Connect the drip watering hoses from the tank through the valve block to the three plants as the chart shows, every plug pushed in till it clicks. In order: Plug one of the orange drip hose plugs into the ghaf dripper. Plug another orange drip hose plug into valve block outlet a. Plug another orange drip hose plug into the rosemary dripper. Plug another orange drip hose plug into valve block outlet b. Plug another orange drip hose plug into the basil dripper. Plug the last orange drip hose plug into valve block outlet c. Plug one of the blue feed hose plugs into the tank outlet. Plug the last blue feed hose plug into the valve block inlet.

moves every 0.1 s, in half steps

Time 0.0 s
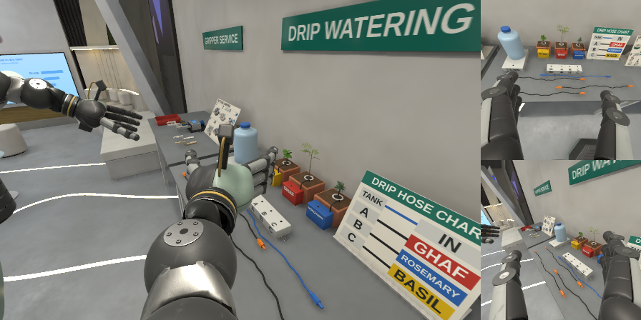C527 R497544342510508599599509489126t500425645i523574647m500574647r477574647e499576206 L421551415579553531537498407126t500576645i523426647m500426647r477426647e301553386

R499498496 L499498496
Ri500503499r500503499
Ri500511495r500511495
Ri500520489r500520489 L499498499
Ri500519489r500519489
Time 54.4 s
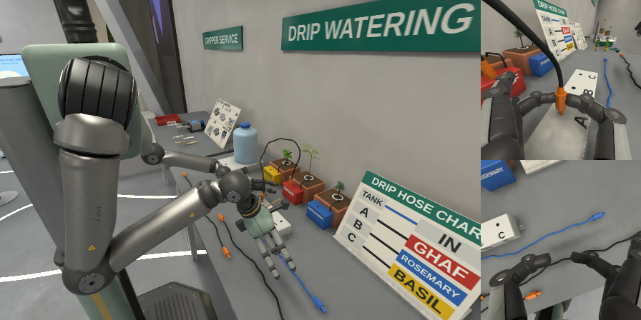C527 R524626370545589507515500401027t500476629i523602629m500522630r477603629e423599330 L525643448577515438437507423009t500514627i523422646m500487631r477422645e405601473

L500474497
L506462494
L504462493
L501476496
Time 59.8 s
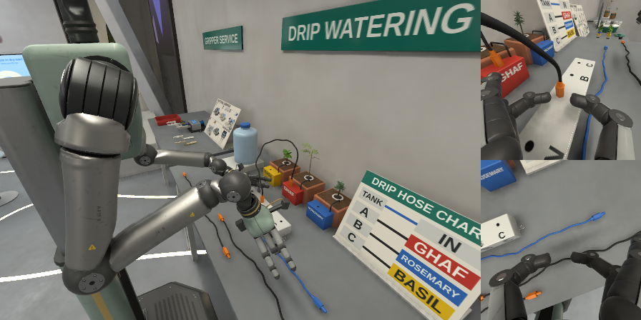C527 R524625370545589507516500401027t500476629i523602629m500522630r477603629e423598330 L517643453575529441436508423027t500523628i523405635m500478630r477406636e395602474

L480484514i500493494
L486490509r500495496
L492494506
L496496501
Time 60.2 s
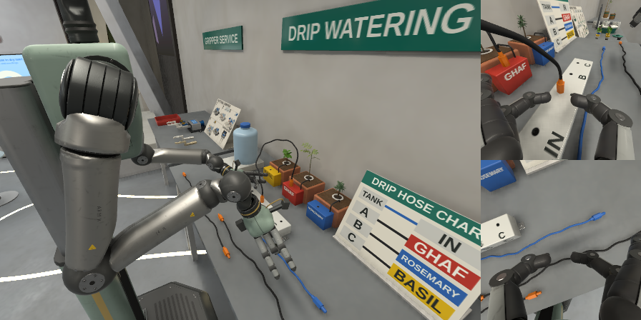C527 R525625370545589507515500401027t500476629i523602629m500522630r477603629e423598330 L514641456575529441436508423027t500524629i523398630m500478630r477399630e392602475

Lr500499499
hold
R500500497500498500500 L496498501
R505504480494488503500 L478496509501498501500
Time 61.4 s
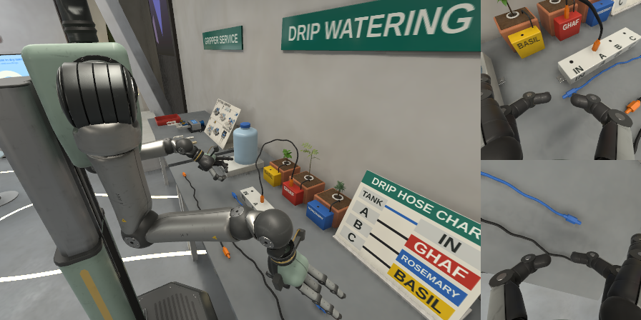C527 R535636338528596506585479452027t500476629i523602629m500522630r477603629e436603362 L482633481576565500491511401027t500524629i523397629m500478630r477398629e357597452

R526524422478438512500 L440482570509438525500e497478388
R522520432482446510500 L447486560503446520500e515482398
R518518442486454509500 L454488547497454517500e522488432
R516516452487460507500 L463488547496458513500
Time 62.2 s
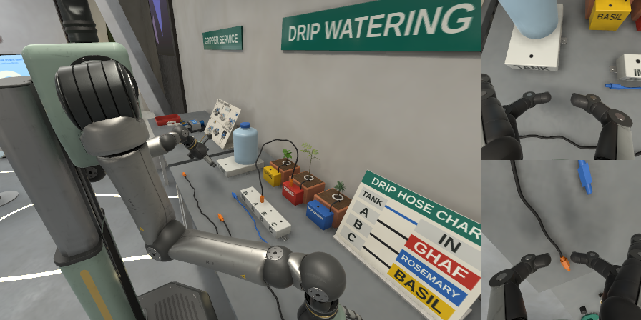C527 R543645314512599501598488517027t500476629i523602629m500522630r477603629e455602352 L464628503548580535548509413027t500523629i523397629m500478630r477398629e363595432

R512514462493472507500 L472494537487472507500e521532599
R511514466494474509500 L475496534487476507500e506532651
R508512472496478507500 L476498530487482507500e497518681
R507512473497480506500 L478500529487486507500e489492701
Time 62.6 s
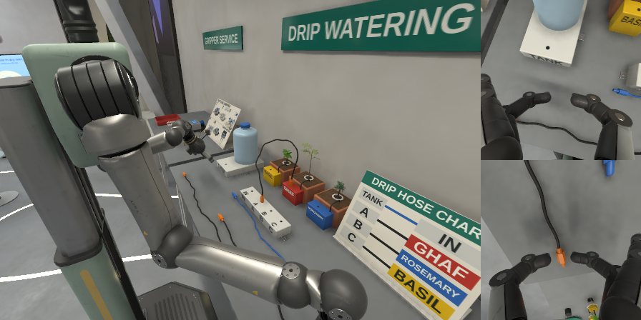C527 R546649307505600498594495535027t500476629i523602629m500522630r477603629e460601346 L459626509540585534562503421027t500523629i523397629m500478630r477398629e365600458

R508512472499482504500 L475500531487486507500e484472688
R508514472497482506500 L472500534487486507500e484466640
R508516472497488503500 L474496530492490506500e488482555
R508518472499494501500 L475494526496494504500e491500492
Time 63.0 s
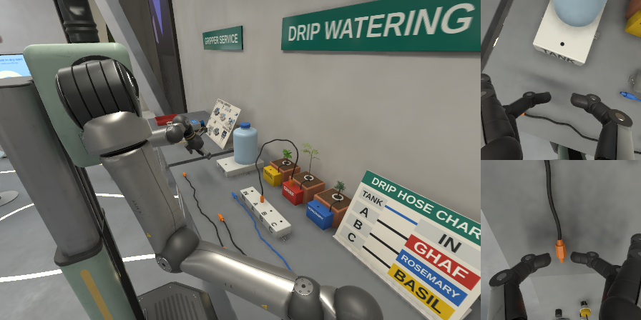C527 R548652301502600497589499545027t500476629i523602629m500522630r477603629e465599341 L454626516533589532568500427027t500523629i523397629m500478630r477398629e362595485

R504512479500496500500 L482494516e497506477
R500504492 Le498504493
L497500503500500500500e503502503
hold
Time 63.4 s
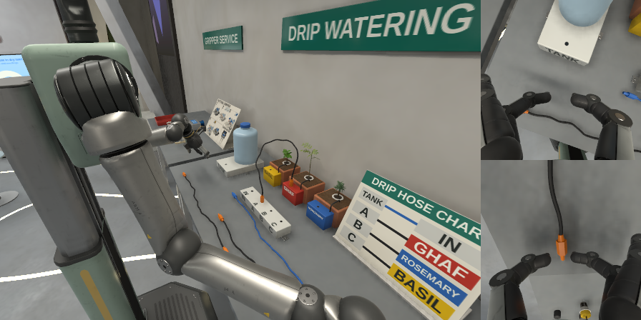C527 R549654299502600498589499546027t500476629i523602629m500522630r477603629e466598340 L452625517533589531569500427027t500523629i523397629m500478630r477398629e361596482

hold
hold
R497502503
R499504507500502500500
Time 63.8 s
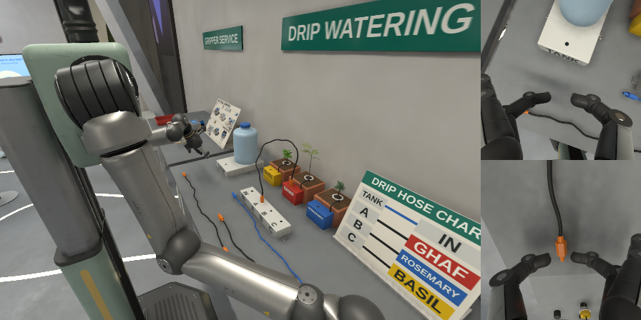C527 R549654299502600497589499546027t500476629i523602629m500522630r477603629e466598340 L452625517533589531569500427027t500523629i523397629m500478630r477398629e361596482

R499506510
R499506507
R496508504
R497510503
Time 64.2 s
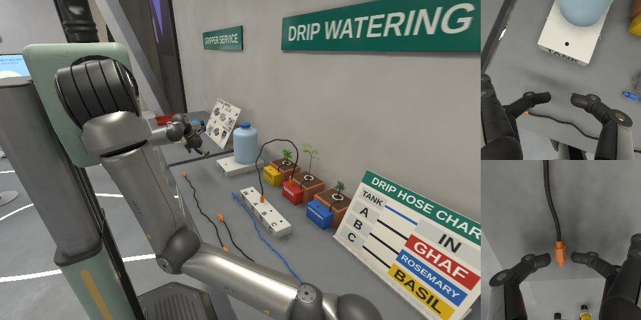C527 R548656301502600497589499545027t500476629i523602629m500522630r477603629e465599340 L452625517533589531569500427027t500523629i523397629m500478630r477398629e361596483

R497510503
R497508503
R496508504
R496508504
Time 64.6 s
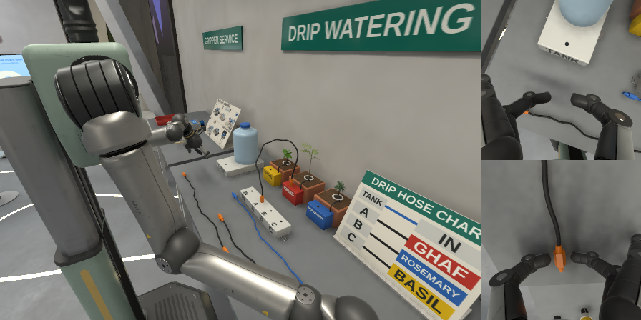C527 R548658302502600497589499545027t500476629i523602629m500522630r477603629e465599341 L452625517533589531569500427027t500523629i523397629m500478630r477398629e361596483

R496508501
R497506500
R499506499
hold
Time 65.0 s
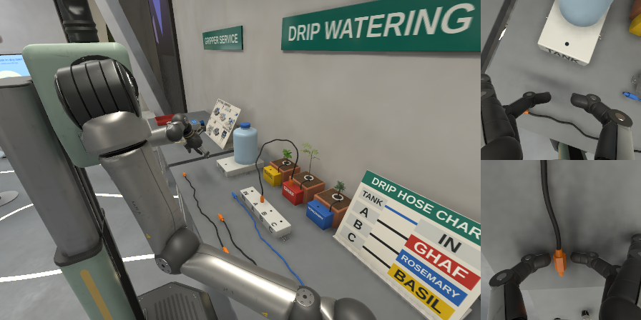C527 R548660302502600497589499545027t500476629i523602629m500521630r477603629e465599341 L452625517533589531569500427027t500523629i523397629m500478630r477398629e361596483

R497498500
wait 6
R500500500m500501501
R500502500m500500501
Rt500504500m500496500
Rt500505500m500495500
R497502500501500501500
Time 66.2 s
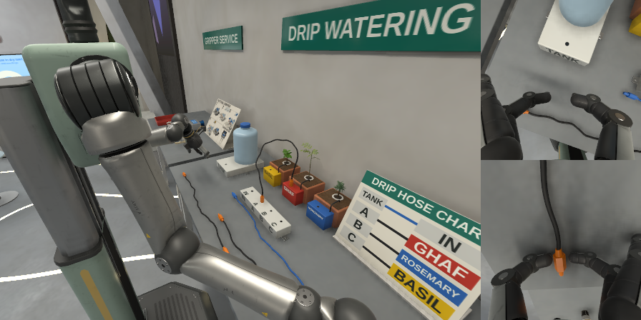C527 R548660302502600497589499545021t500479628i523602629m500518630r477603629e465599340 L452625517533589531569500427027t500523629i523397629m500478630r477398629e361596482

R497502500m500496500
Rt500503501m500496501
Rm500496501
Rt500503501m500499501
Rt500502498i500499501m500495497r500499501
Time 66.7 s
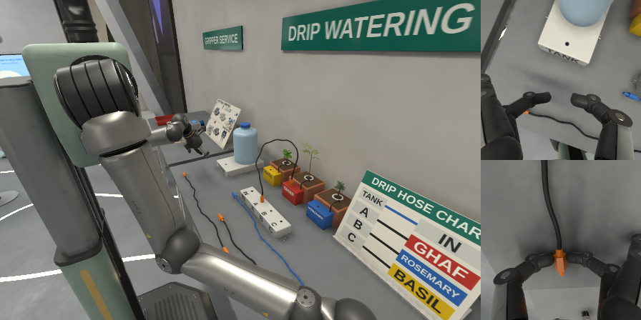C527 R548660302502600498589500545015t500482629i523602629m500515631r477603629e465599340 L452625517533589531569500427027t500523629i523397629m500478630r477398629e361596482

Rt500507495i500495504m500487492r500494505
R500502500t500511493i500494505m500480487
Ri500494505r500494505
R497500500t500513493i500494505m500482490r500494505
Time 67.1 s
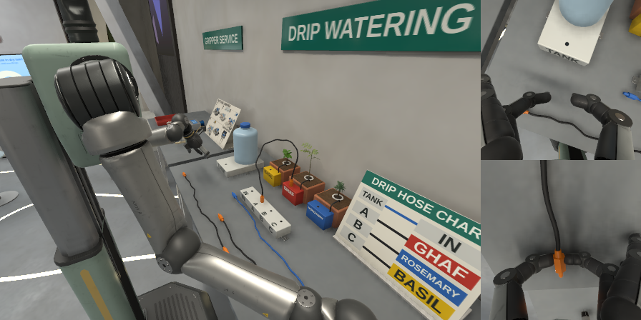C527 R548660302502600498589499546010t500482628i523600631m500510627r477599632e465599341 L452625517533589531569500427027t500523629i523397629m500478630r477398629e361596483

Ri500494505m500484493r500494505
Rt500514492i500494505r500494505
Ri500494505r500494505
hold
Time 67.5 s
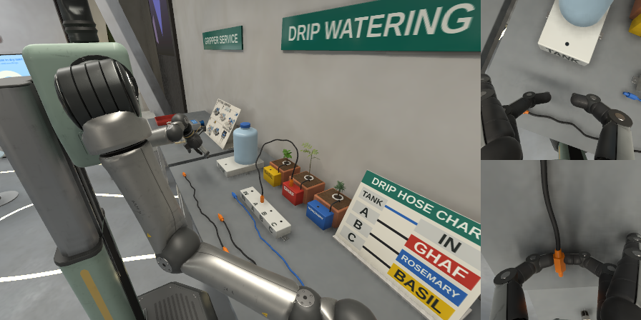C527 R548660302503600498589498546010t500483629i523598633m500511628r477597634e465599341 L452625517533589531569500427027t500523629i523397629m500478630r477398629e361596483

R499498499500500500500i500494505r500492506
R499484504499500501500
R499466513t500514491i500492505
R502446533496510493500
